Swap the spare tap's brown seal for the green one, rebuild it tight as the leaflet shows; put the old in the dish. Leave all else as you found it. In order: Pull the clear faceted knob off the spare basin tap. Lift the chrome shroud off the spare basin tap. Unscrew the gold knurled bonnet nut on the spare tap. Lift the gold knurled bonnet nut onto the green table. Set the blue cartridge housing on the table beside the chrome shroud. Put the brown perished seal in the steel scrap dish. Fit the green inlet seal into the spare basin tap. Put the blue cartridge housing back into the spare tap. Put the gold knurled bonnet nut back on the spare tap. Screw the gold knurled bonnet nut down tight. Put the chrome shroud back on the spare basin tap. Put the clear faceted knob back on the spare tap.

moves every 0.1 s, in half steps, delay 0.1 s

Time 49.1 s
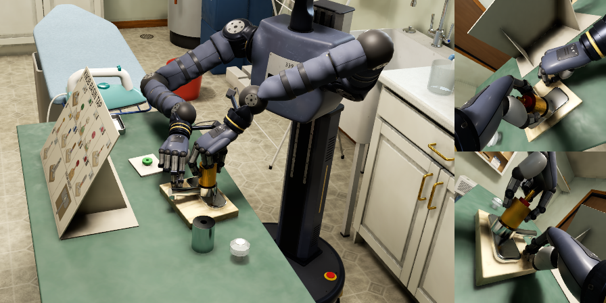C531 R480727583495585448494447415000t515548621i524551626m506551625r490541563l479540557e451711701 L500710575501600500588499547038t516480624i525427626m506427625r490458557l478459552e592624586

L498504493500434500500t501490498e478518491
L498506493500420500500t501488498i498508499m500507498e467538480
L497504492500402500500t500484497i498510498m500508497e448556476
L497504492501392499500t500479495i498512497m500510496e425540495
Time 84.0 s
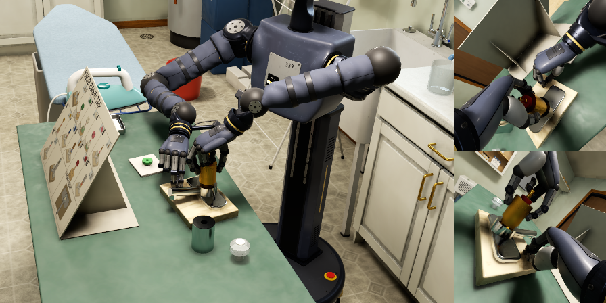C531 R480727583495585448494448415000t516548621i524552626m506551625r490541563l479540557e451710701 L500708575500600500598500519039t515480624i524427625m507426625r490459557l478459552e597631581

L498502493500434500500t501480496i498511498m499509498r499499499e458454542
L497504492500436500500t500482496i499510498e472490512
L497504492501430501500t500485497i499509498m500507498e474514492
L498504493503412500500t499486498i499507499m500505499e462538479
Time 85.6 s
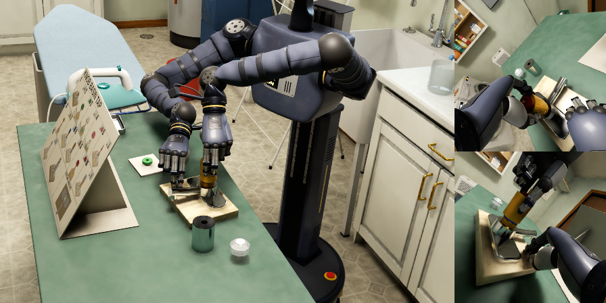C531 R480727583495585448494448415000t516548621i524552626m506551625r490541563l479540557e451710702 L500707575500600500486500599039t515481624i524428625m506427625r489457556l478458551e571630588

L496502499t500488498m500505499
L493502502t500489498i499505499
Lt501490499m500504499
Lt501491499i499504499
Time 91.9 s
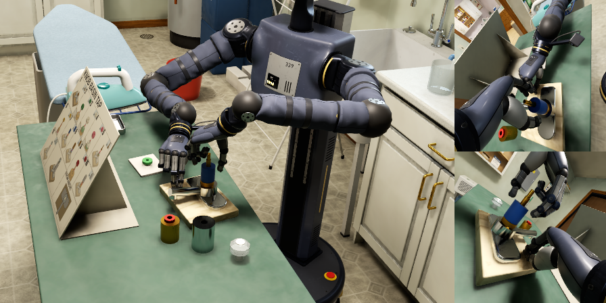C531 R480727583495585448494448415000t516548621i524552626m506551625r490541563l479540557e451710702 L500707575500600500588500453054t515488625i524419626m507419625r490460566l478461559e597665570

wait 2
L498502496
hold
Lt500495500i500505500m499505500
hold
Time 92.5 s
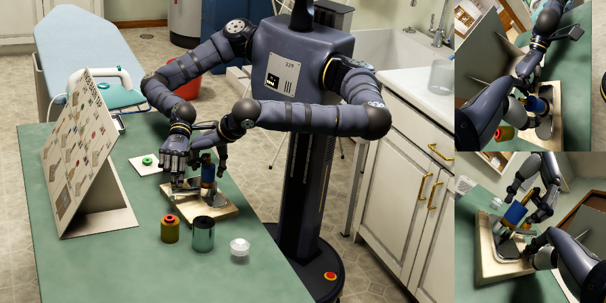C531 R480727583495585448494448415000t516548621i524552626m506551625r490541563l479540557e451710701 L500708575500600500588500453054t515488625i524419626m507419625r490460566l478461559e597665570

Li500505500m500505500
Lt500496500i500506500m500505500
Lt500496500i500506500m500505500
Lt500496500i500506500m500505500
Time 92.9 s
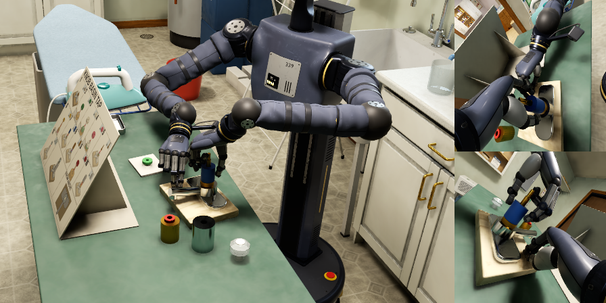C531 R480727583495585448494448415000t516548621i524552626m506551625r490541563l479540557e451710701 L500708575500600500588500453042t515482625i524426626m506426625r490460566l478461559e597665570

Lt500495500i500506500m500505500
Lt500495500i500506500m500505500
Lt500495500i500504500m500505500
Lt500500499i500501499m500505500
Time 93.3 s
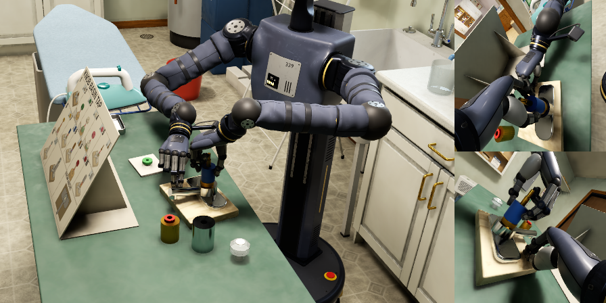C531 R480727583495585448494448415000t516548621i524552626m506551625r490541563l479540557e451710701 L500708575500600500588500453033t515479625i524431626m506431625r490460566l478461559e597665570

Lt501496499i500504499m500501500
Lt501492499i499506499m500502499r500500499l500500499
Lt501488498i499507499m500503498r500500497l501500497
Lt501489498
L497498494r500500497
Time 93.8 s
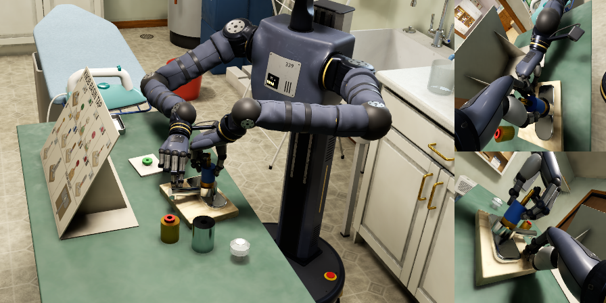C531 R480727583495585448494448415000t516548621i524552626m506551625r490541563l479540557e451710701 L500708575500600500588500453031t515478625i524432626m506433625r490460563l479461557e597665570

L497484494i499507498r500500497l501499498
L497470497m500504499l501499498
L497462497r500500497l500500498
L497462494t501489498r500500497l500500498
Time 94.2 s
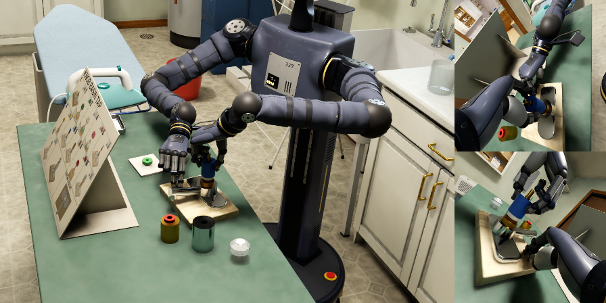C531 R480727583495585448494448415000t516548621i524552626m506551625r490541563l479540557e451710701 L500702575500600500588500453030t515478624i524433626m506433625r491460561l479460555e597663570

L497460494l500500498
L496454496t501488498r499499497l500499498e496474504
L496440496l500499498e489466506
L500434492500502500500e492472506
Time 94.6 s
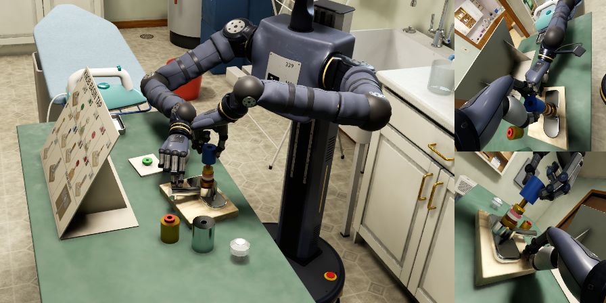C531 R480727583495585448494448415000t516548621i524552626m506551625r490541563l479540557e451710702 L499691575500600500588500453030t514478624i524433626m506433625r490459557l479460552e595658571

L508454477500506500500i499508498r500499499l500499499e496482504
L517492458501510499500m500504498
L528538438501516499500t502487497r500498499
L538572421501522499500m500505498
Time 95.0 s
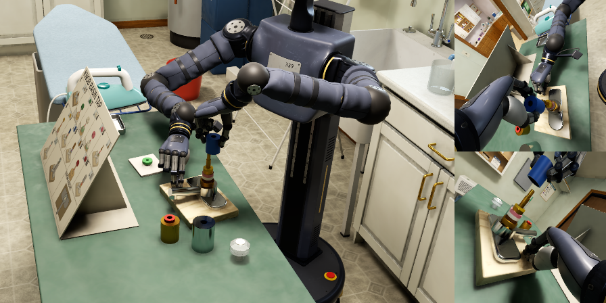C531 R480727583495585448494447415000t516548621i524552626m506551625r490541563l479540557e451710701 L503685569500600500586500448030t514478625i524433626m506433625r490458557l478459551e595656571

L544590409501526499500
L546596406500528500500e493540496
L545600408500528500500
L540600419500526500500
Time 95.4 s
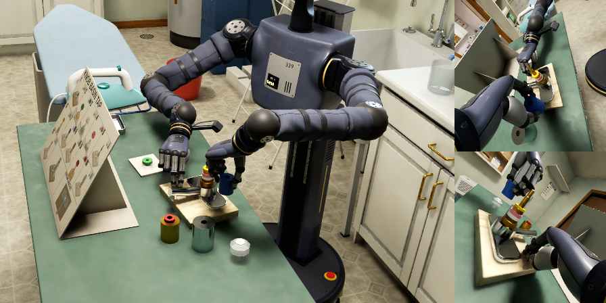C531 R480727583495585448494448415000t516548621i524552626m506551625r490541563l479540557e451710701 L513705550500600500574500432030t515478624i524433626m506433625r490457556l478459551e595666570

L522598450500516500500
L508586474
L500560489
L497536494
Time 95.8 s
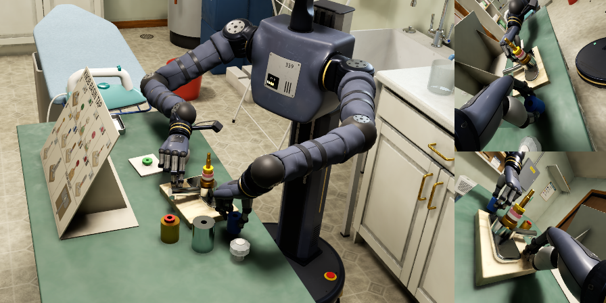C531 R480727583495585448494448415000t516548621i524552626m506551625r490541563l479540557e451710701 L518724541500600501567500426030t515478624i524433626m506433625r490457556l478459551e590675570

L497516497
hold
hold
Lt502488498m500504499
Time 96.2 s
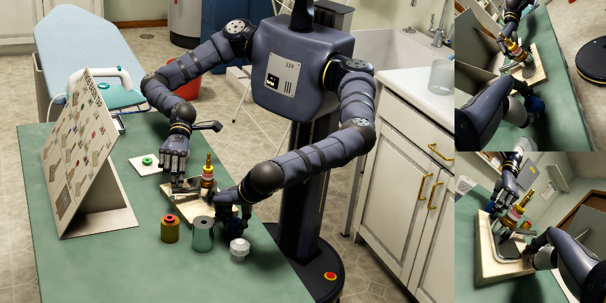C531 R480727583495585448494448415000t516548621i524552626m506551625r490541563l479540557e451710701 L518726541500600500567500426030t515478624i524433626m506433625r490457556l478459551e590677570

Lt501495499i499503499m500502499
L496502496t500501500i500499500m500499500
L496500496t500502500i500498500m500498500
L498500496t500503500i500497500m500497500
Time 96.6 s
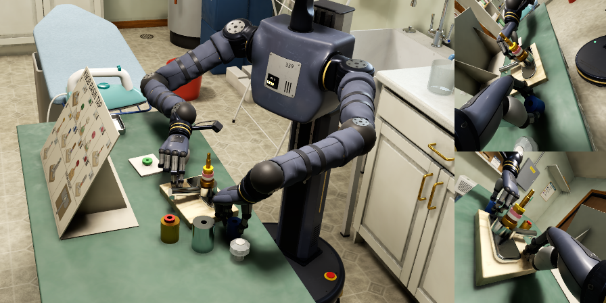C531 R480727583495585448494448415000t516548621i524552626m506551625r490541563l479540557e450710701 L517726541500600500567500426033t515479624i524432626m506432625r490457556l478459551e590677570

L498494496t500504500i500496500m500496500
L498476496t500506500i500491500m500493500r500501502l500501502e501478499
L496452499t500503500i500493500m500493501r500501504l500502505
L490424507r500503505l500501504
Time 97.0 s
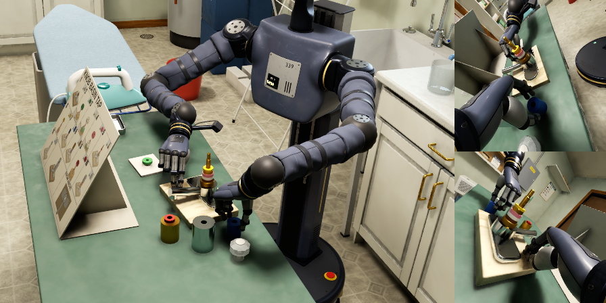C531 R480727583495585448494448415000t516548621i524552626m506551625r490541563l479540557e451710701 L517720541500600500567500426046t515485624i524423626m507425625r490458558l478460553e590673570

L482404522500498500500m500498500r500502506
L466406551501484499500i499500500r500500504l501500502
L452420578501470499500r500499504e531460499
L445434594500468500500t500499500r500500502l500500502e531460502
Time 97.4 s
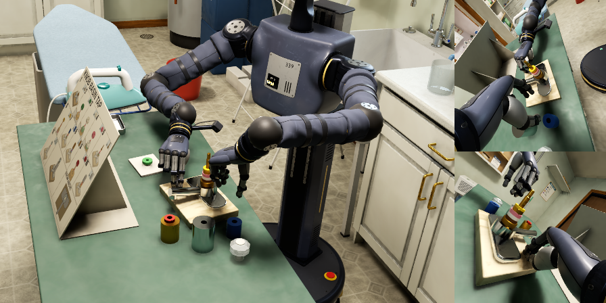C531 R480727583495585448494448415000t516548621i524552626m506551625r490541563l479540557e451710701 L511699553500600500575500434047t515484624i524422626m507423625r490459564l479460557e594664570

L444444595500468500500r500500502l500500502e516464504
L450462582503472500500r500501501e504472504
L458484565503476500500
L473524538l500500501
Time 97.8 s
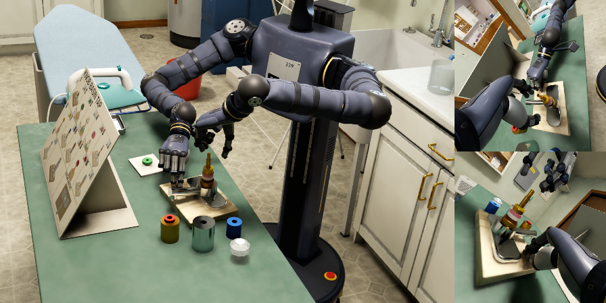C531 R480727583495585448494448415000t516548621i524552626m506551625r490541563l479540557e451710701 L501690572500600499587499451046t515484624i523422626m507423625r490460566l478460558e596658571

L486562515501496501500
L494586500
L498590496l501501501e510532495
L498578496
